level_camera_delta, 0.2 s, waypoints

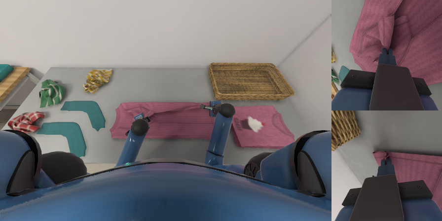R 300 658 400, 0 82 57, 0 57 -82, 3. L -146 651 307, -14 82 56, 45 55 -70, 4. Base. Head 0 60. Camera 1486, 0 87 50, 100 0 0

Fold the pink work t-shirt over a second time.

R500502499500500500502 L500505497500499500496 B500500500
